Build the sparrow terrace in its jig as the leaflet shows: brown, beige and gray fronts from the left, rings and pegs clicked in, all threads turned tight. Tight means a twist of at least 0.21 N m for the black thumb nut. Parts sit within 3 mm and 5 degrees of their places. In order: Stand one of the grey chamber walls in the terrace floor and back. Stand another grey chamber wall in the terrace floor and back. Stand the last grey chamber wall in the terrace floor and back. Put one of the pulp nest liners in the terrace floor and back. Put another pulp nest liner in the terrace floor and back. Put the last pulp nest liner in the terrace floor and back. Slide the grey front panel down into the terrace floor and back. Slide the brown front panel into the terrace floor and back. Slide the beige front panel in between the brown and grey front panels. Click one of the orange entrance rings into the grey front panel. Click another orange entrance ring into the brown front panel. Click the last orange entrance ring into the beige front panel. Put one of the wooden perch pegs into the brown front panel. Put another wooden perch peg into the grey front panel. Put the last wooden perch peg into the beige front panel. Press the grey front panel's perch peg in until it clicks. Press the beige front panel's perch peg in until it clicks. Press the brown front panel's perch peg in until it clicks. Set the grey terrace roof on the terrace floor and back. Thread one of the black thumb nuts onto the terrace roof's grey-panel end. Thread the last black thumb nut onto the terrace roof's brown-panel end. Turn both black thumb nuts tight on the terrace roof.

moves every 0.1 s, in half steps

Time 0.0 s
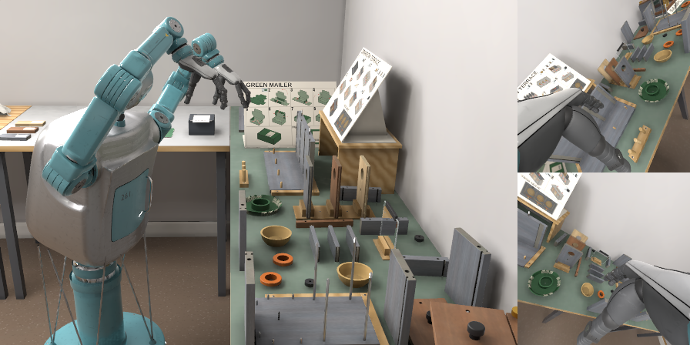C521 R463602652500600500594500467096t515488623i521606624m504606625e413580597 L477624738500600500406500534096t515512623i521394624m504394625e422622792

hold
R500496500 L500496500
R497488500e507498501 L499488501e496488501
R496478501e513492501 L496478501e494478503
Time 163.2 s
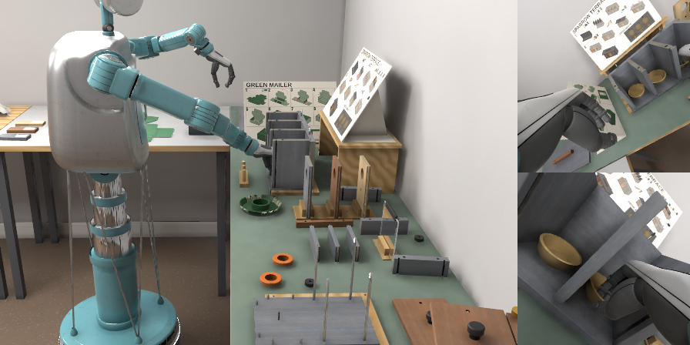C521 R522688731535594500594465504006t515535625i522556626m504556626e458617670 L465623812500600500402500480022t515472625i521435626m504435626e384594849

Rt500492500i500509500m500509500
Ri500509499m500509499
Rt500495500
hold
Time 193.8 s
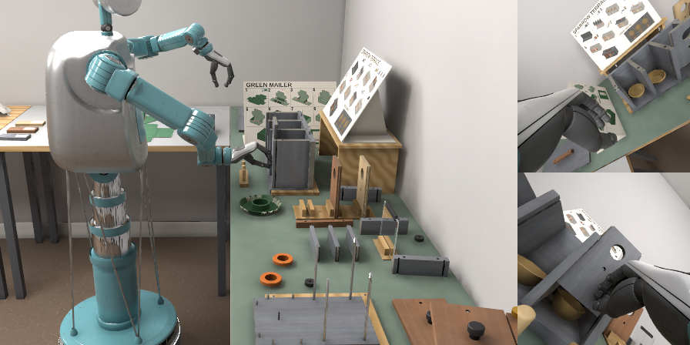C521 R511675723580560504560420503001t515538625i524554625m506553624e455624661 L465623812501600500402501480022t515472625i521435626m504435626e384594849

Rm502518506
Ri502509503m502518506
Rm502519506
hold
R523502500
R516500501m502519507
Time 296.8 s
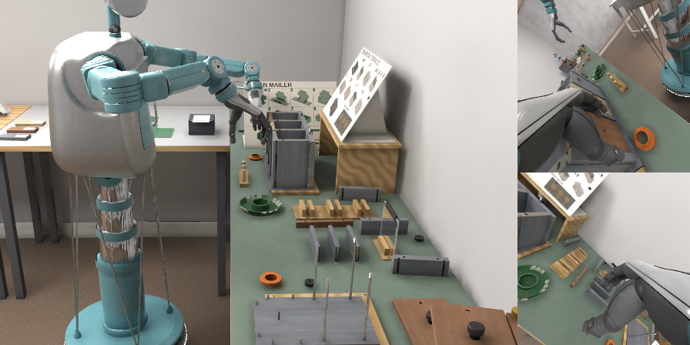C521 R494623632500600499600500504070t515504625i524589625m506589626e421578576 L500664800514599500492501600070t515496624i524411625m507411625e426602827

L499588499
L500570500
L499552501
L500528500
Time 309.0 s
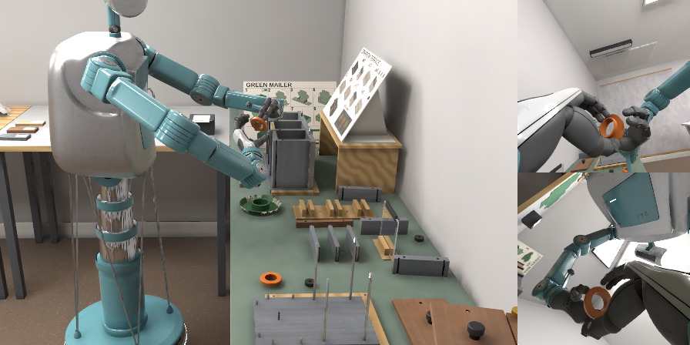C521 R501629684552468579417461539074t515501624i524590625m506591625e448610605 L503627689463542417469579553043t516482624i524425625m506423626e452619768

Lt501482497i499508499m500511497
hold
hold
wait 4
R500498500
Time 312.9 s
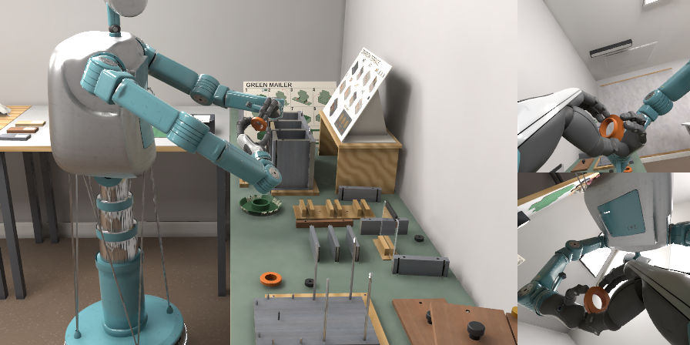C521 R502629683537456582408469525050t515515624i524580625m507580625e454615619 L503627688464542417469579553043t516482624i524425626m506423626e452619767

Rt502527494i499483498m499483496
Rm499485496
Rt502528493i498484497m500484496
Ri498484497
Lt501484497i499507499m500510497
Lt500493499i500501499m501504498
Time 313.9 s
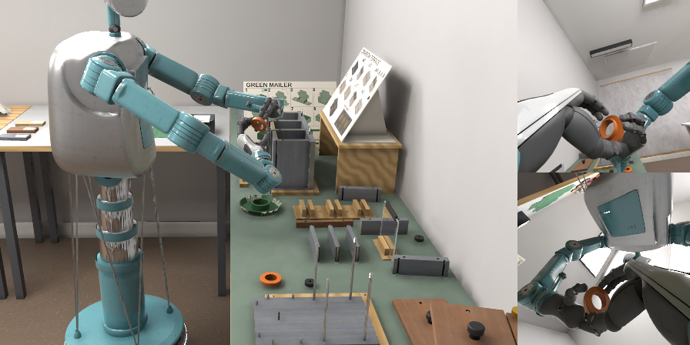C521 R502629683537456582408469525048t515515624i524578625m507578625e454615619 L503626689463542417469579553054t515488624i524419626m507418625e452619767

Lt500502500
hold
hold
Rt503529493
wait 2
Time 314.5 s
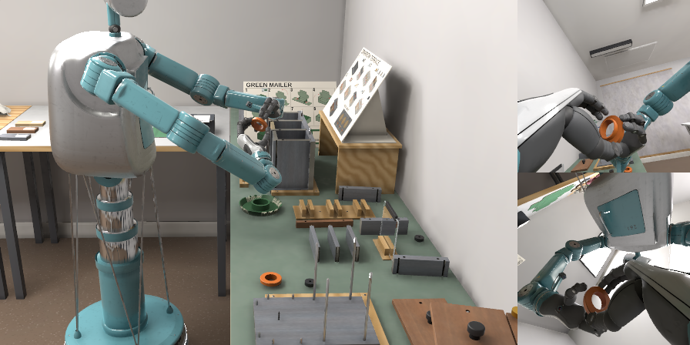C521 R502629683537456582408469525048t515515624i524578625m507577625e454615619 L503626689464542417469579553056t515489624i524418626m507418625e452619767

hold
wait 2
Re507490504
hold
Re510486504 L501498504t500502500i500498500m500498500
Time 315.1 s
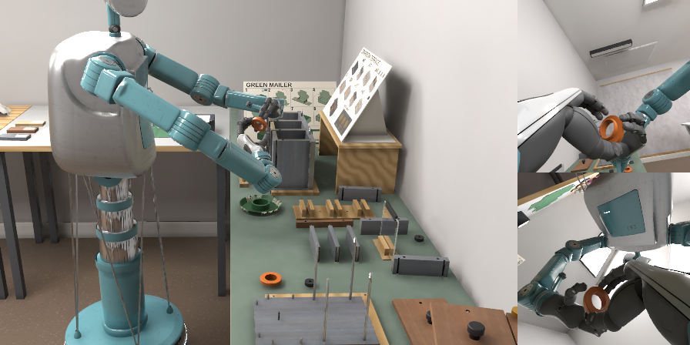C521 R502629683537456582408469525048t516515624i524578625m507577625e454614619 L503626689464542417469579553056t515489624i524418626m507418625e452619767

L508488523
L518478541i500498500
L523474551
L523474557503498500500
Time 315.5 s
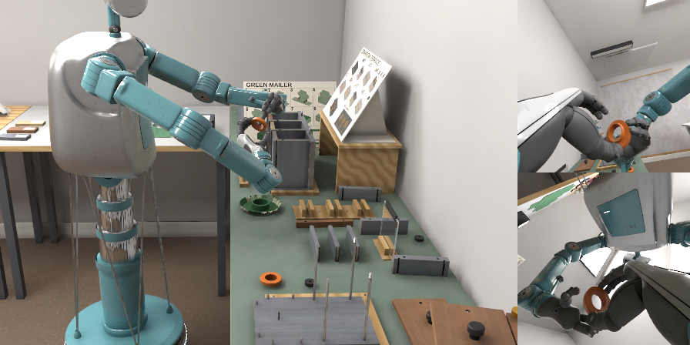C521 R502629683537456582408469525048t516515624i524578625m507577625e455612619 L506624694464542417469579553059t515490624i524416626m507416625e453617770

L515476564507492501500
L504484569514486506500
L490492575521476510500
R500498500 L480498576527468510500
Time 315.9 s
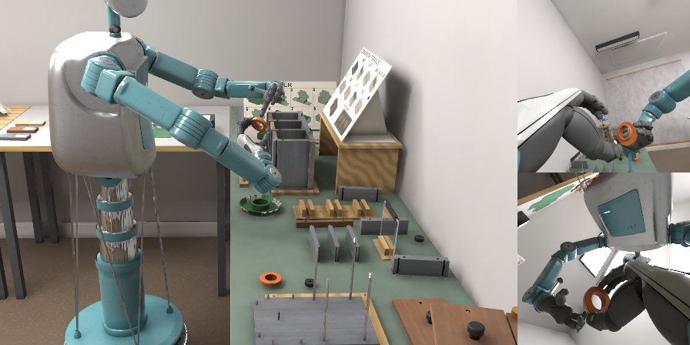C521 R502629683537456582408469525048t516515624i524578625m507577625e455612619 L508619710471549418461572557060t515491624i524416626m507416625e449618787

L474500579530464510500
L472500582534462511500
L470500586535462513500
L470498586535460513500
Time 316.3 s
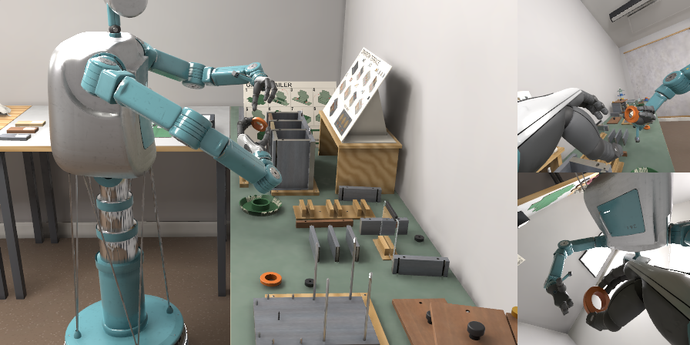C521 R502629683537456582408469525048t516515624i524578625m507577625e455612619 L504620728488567426439554558060t515491624i524416626m507416625e436613814

L473498586535460513500
L473500586535460513500
R500502500 L473500586535460513500
L474500585535460513500
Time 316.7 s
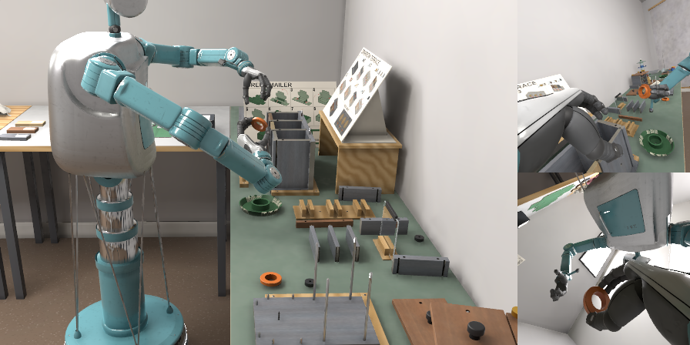C521 R502629683537456582408469525048t516515624i524578625m507577625e455612619 L498621747501583444419533549060t515491624i524416626m507416625e423597830

R499508513494510497500 L474502585535458516500
R496518527487522496500 L477502585537458514500
R493528541482536493500 L477502585537458514500
R490534552476546490500 L477502585537460514500
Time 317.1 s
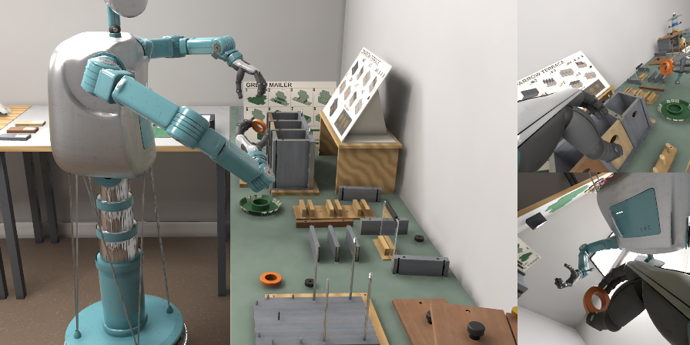C521 R502632688548460579412474540048t516515624i524578625m507577625e454610614 L493622766505595469405515528060t515491624i524416626m507416625e414589836

R489538559473552490500 L477502585535460513500
R490540561470552490500 L480502582535460513500
R490544564469552491500 L483504568531466511500
R493542564467552493500 L487504552523476509500
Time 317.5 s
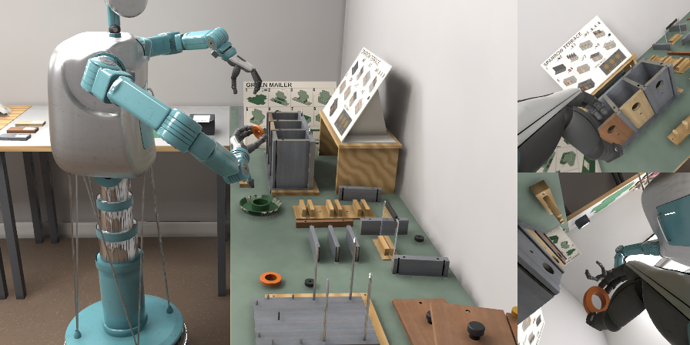C521 R501641700572470563433491573048t516515624i524578625m507577625e449611606 L489623783502600494400503502060t515491624i524416626m507416625e411587837

R491540559467546496500 L491502531514486506500
R490534552469540500500
R493530547470534501500 L500500500
R494526540475528503500e458574523 L501502499500500500500
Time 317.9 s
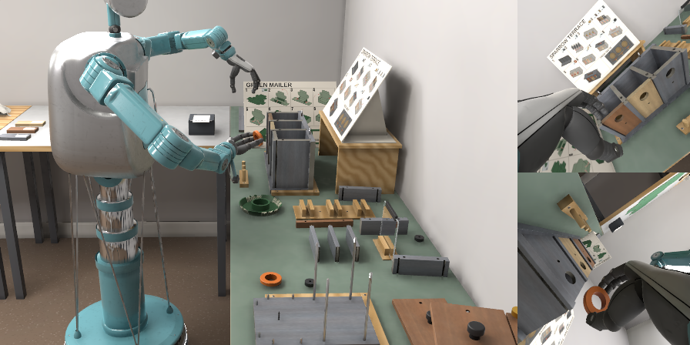C521 R500649711588481544458511590048t516515624i524578625m507577625e442624607 L488623788500600500400500496060t515491624i524416626m507416625e411586837

R494520534479522504500e470556527
R496518530482518504500e494528528
R496518530482518501500e518502533
R497522537476524504500
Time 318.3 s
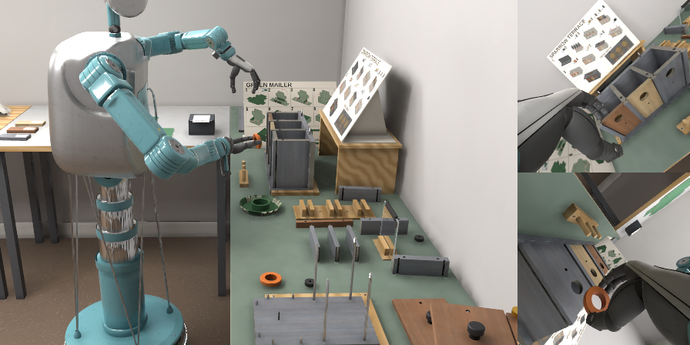C521 R499653717594488533470522593048t516515624i524578625m507577625e440631613 L488623787500600500400500496060t515491624i524416626m507416625e411586837

R497532551466534506500
R500540557460538508500
R508540554462536507500
R520528540472526506500
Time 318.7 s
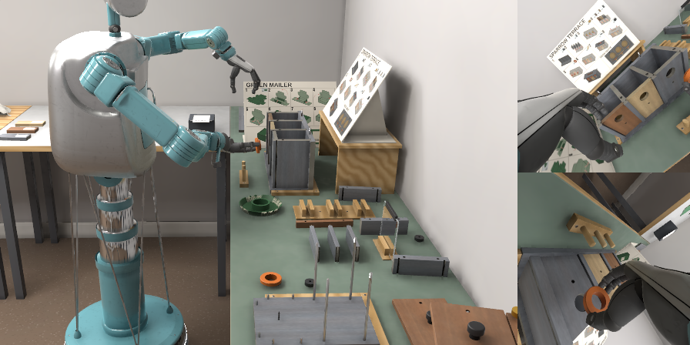C521 R499660727599498510492545589048t516515624i524578625m507577625e449629633 L488623788500600500400500496060t515491624i524416626m507416625e411586837

R532512521486514503500
R533502504
R517500500
hold
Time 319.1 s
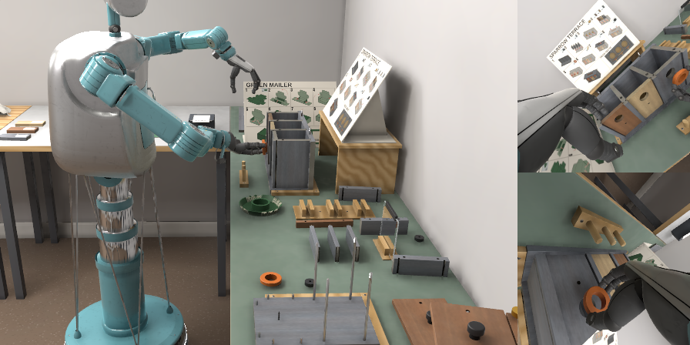C521 R505662730600499504497550586048t516515624i524578625m507577625e451628640 L488623787500600500400500496060t515491624i524416626m507416625e411586837

hold
R510498499500500506500
R520496494499500510500
R524496493500500511500
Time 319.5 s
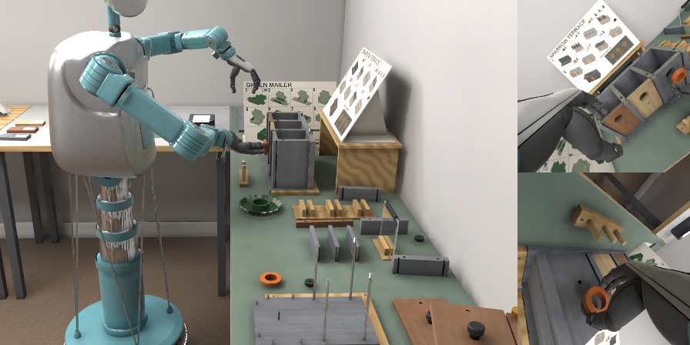C521 R507662729600503504495550586048t516515624i524578625m507577625e452627639 L488623787500600500400500496060t515491624i524416626m507416625e411586837

R520496494501500510500
R514496500
R510498504
R507500507
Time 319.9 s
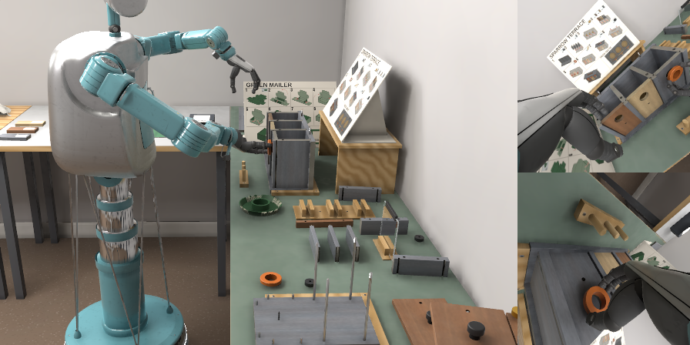C521 R510662729600507504493550587048t516515624i524578625m507577625e453625639 L488623787500600500400500496060t515491624i524416626m507416625e411586837

R507500504
R508500503
R508500500
R508500500
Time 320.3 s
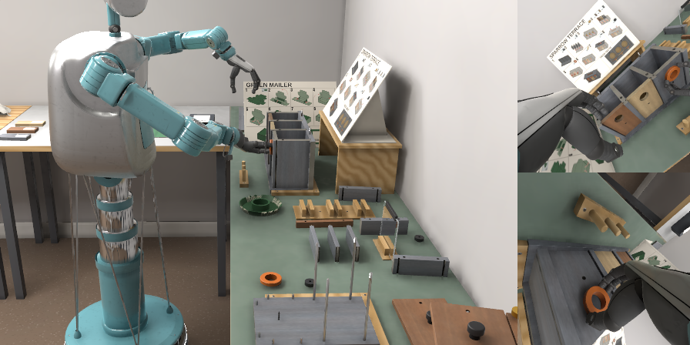C521 R512662730600507504493549587048t516515624i524578625m507577625e454624640 L488623787500600500400500496060t515491624i524416626m507416625e411586837

R508500500
R511500500
R514500500
hold
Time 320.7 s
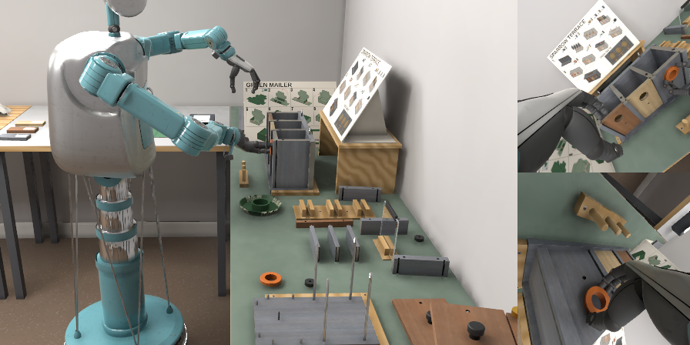C521 R512662730600507504493549587048t516515624i524578625m507577625e454624641 L487623787500600500400500496060t515491624i524416626m507416625e411586837

R514500497499500501500
hold
hold
L525512492t500497500i500503500m500502500
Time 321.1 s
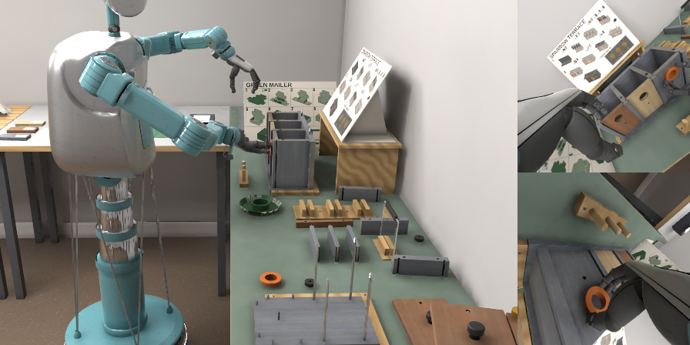C521 R512662730600507504493550586048t516515624i524578625m507577625e454624641 L487623787500600500400500496060t515491624i524416626m507416625e411586837

L551522483t500491500i500508500m500508500
L575534473t500488500i500512500m500512500e562514472
L586540470t500489500i500512500m500512500e572514462
L592544468t500490500i500512500m500512500
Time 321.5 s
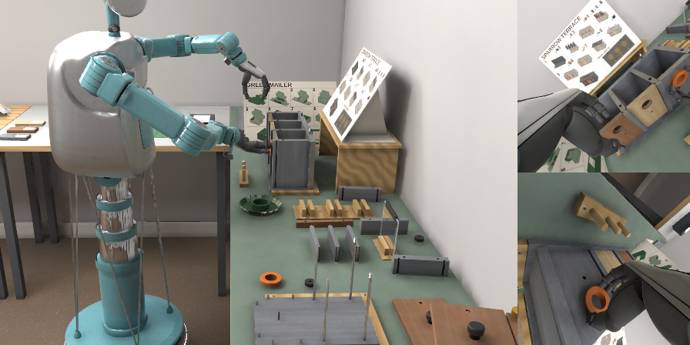C521 R512662730600507503493550586048t516515624i524578625m507577625e454624641 L498628783500600500400500496042t515482624i524425626m507425625e423589831

L592546468t500490500i500512500m500512500
L578552473t500490500i500506500m500505500
L559558480t500496500i500505500m500505500
L533556490t500496500i500502500
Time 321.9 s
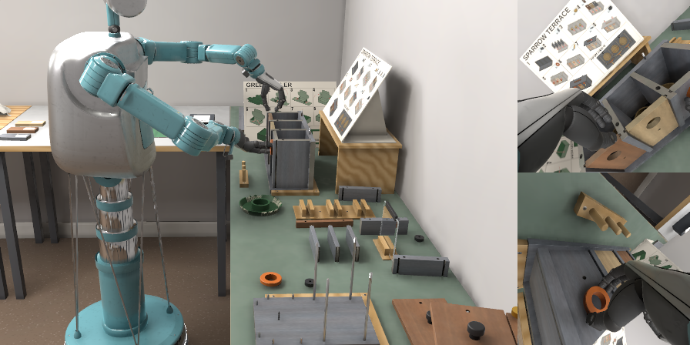C521 R512662730600507503493550586048t516515624i524578625m507577625e454624641 L516639777500600500400500496018t515470625i524437626m507436625e435594822

L513548496t500497499i500504499m500503499
L503528500t500498500i500501500m500501500
hold
Li500499500
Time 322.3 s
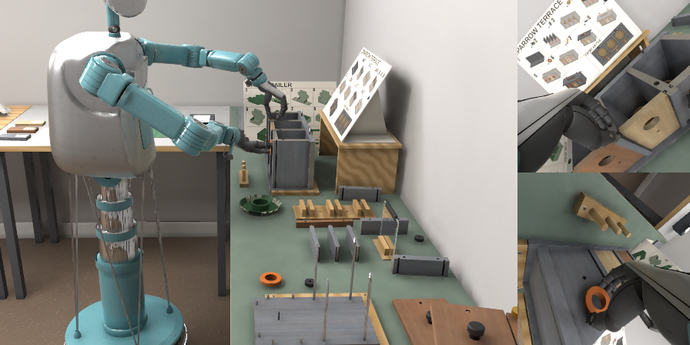C521 R512662730600507503493550586048t516515624i524578625m507577625e454624641 L518645776500600500400500496014t515468624i524439626m507439625e435597821

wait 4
L504504501
hold
hold
hold
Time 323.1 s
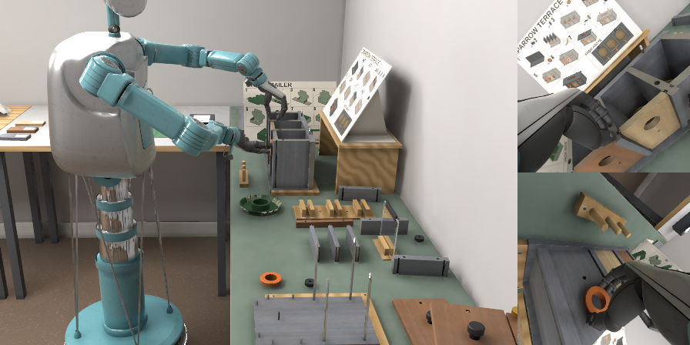C521 R512662730600507504493550586048t516515624i524578625m507577625e454624641 L518646777500600500400500496014t515468625i524439625m507439625e435597821

Rt502537490i498480496m499483495 L503506500
Rt502538489m499482495 L503512500
R516500499t502539489i498479496 L503516500
R518500499 L503520500
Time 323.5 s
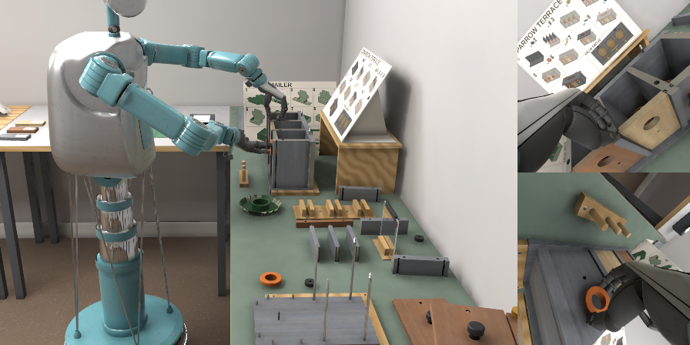C521 R512662730600507503493550587047t516515624i524577625m506577625e454624641 L518646776501600500400501496014t515468625i524439625m507439625e435597821

R521500499
R524500499
L503520503
Rt503539488m500482494
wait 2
R527500496
R530500496 Lt501500500
R531500494
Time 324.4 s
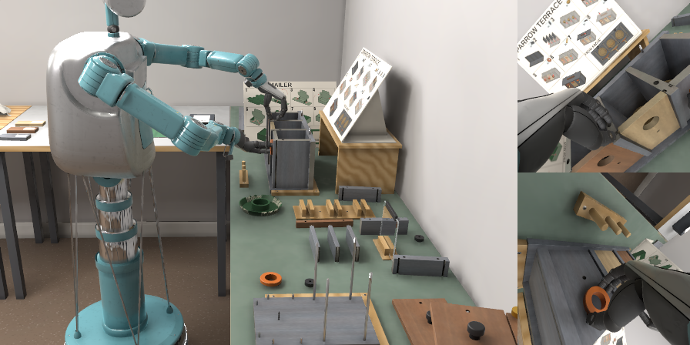C521 R512662730600507503494549587047t516515624i525577625m506577625e454625641 L518646776501600500400501496013t515467624i524439625m507439625e436598820

R533500493 Lt501500500
R533500496
R534498497e511482500
R533500496e511482500
hold
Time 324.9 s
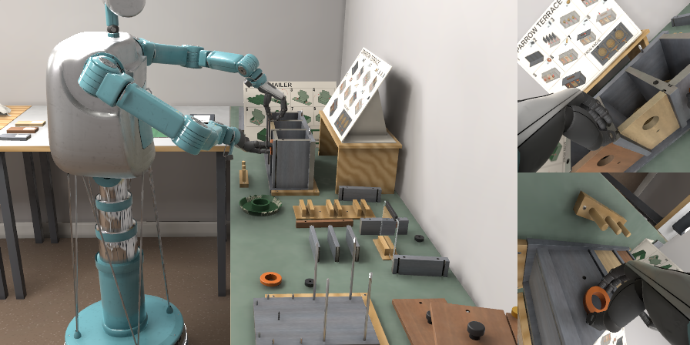C521 R512662730600507503494549587047t516515624i525577625m506577625e454624641 L518646776501600500400501496013t515467624i524439625m507439625e436598820

hold
R527500496
R521500496 Lt501501501
R516500496
R511500497
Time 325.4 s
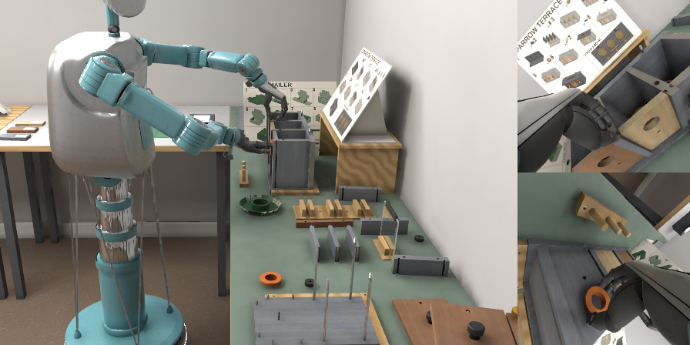C521 R512662730600507504493550587047t516515624i525577625m506577625e454624641 L518646776501600499400501496015t515469625i524439625m507439625e436598820

Lt501499500
hold
hold
R508500500 Lt501498500
R506500500
R504500501
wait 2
Rt501521497i499490499m500490498 Lt501497499
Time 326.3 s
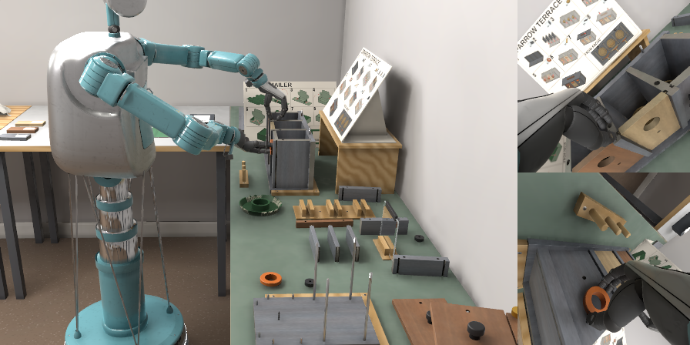C521 R512662730600507504493550586047t516515624i525577625m506577625e454624641 L518646776500600500400500496015t515469625i524439625m507439625e436597820

Rt499500500i500499500m500499500
Rt500499500i500501500m500501500 Lt501496499
Rt500499500i500502500m500501500
Rt500499500i500502500m500502500
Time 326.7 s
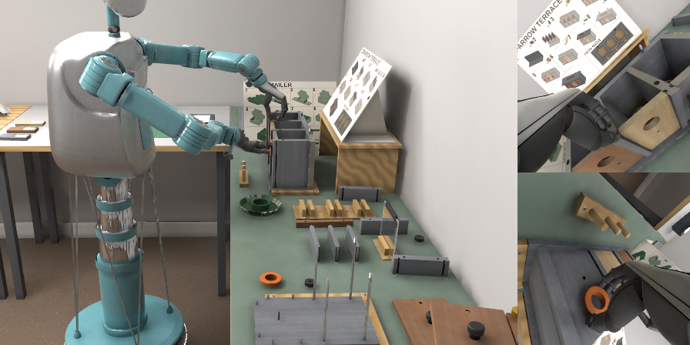C521 R512661730600507504493550586052t516513624i525580626m507579625e454624641 L518646776500600500400500496015t515469624i524439625m507439625e436597820

Rt500498500i500502500m500502500
Rt499494500i499505500m500506500 Lt501496500
Rm500505500
Ri499502500m500502500 Lt501495500
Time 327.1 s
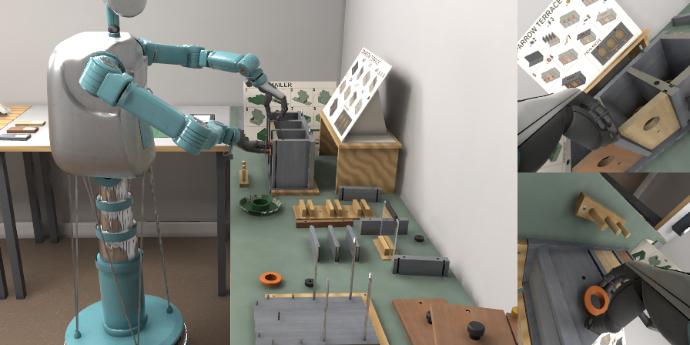C521 R512661730600507504493550586061t515509624i524584626m507584625e454624641 L518646776500600499400500496014t515468625i524439625m507439625e436597820

Rt499498500
hold
Lt501495499
Rt499500501
hold
Rt499501501
Rt499501500 Lt501495498
R501502499
R496502499
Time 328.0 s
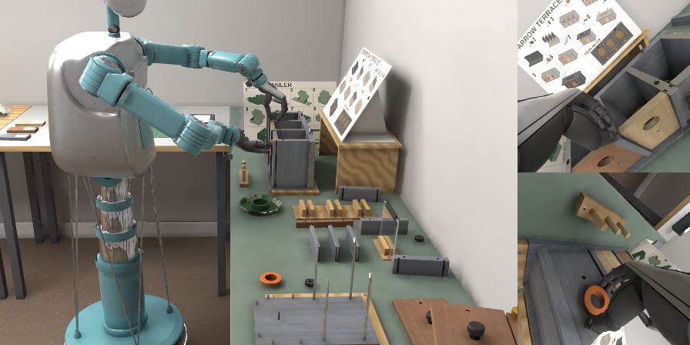C521 R512661730600507504493550586059t515510625i524584626m507583625e454624641 L518646776500600500400500496014t515468624i524439625m507439625e436597820

R489502500
R482502501t500501500
R483502500 Li500499500
hold
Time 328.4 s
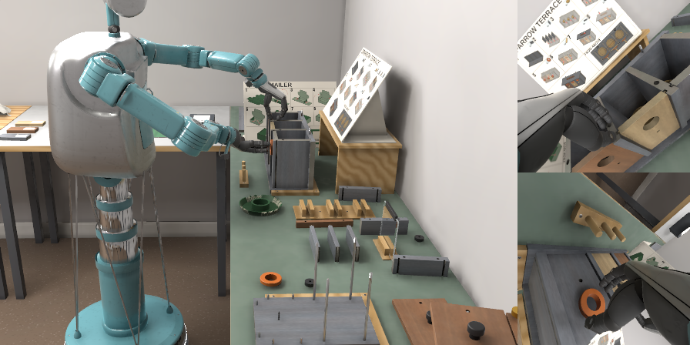C521 R508661730600507504493550586058t515510625i524584626m507583625e454624640 L518646776500600500400500496015t515468624i524439625m507439625e436598820

Rt501500500
hold
Lt502494499
hold
R501502501
R501504501501500496500t500504500i500495500m500494500
R503504503500498489500t500510500i500490500m500489500
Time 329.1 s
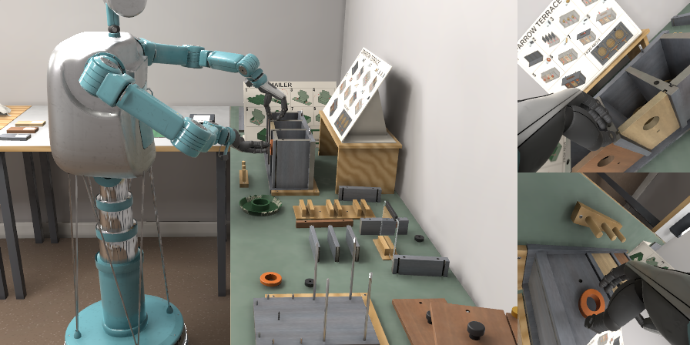C521 R508661730600505504494550587054t515512625i524581626m507580626e453625640 L518646776500600500400500496015t515468624i524439625m507439625e436597820

R504504501501498487500t500511500i500489500m500488500 Lt501493499
R508504500t500510500i500495500m500495500
R514504500t500504500i500495500m500497500
R518502501t500502499i500497499m500497499
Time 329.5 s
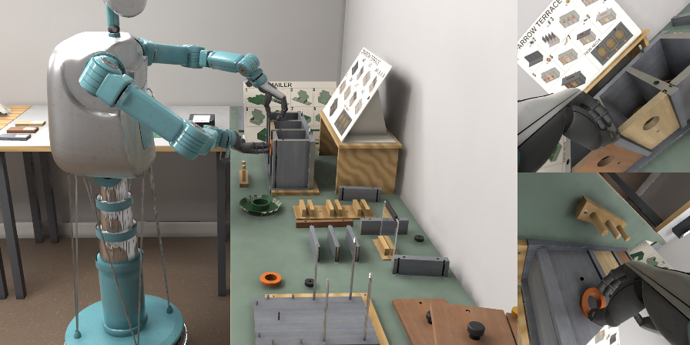C521 R509662730600500505496549587035t515522625i524572626m507572625e452627640 L518646776500600500400500496014t515468624i524438625m507439625e436597820

R520500503t501512497i499491498m500492498
R521500501t500502500i500499500m500499500
R524500499499502499500t500506499i500498500m499500500
Rt501512498i499495500m500499500
